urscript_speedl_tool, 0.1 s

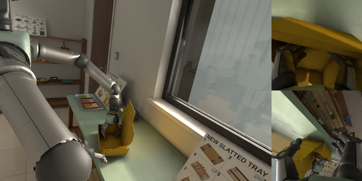R -108 613 664, 41 78 47, -91 40 13, 85, tips 0 -52 145, 23 52 147, 0 51 146, -23 51 146. L -70 647 956, 2 98 -20, 92 6 38, 60, tips 0 40 144, 23 -38 146, 0 -38 146, -23 -38 146. Base. Camera 669, 5 31 95, 99 -15 0

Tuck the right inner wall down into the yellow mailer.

speedl(in_tool([-0.103, 0.027, 0.031, 0.00, 0.20, 0.05]), a=5) # right
rq_move(83) # right
set_thumb([0.000, 0.000, 0.000]) # right
set_index([0.000, 0.000, 0.000]) # right
set_middle([0.000, 0.000, 0.000]) # right
set_ring([0.000, 0.000, 0.000]) # right
speedl(in_tool([0.004, 0.003, 0.001, 0.00, 0.00, 0.00]), a=5) # left
rq_move(117) # left
set_thumb([0.000, 0.000, 0.000]) # left
set_index([0.000, 0.000, 0.000]) # left
set_middle([0.000, 0.000, 0.000]) # left
set_ring([0.000, 0.000, 0.000]) # left
set_base([0.000, 0.000, 0.00])
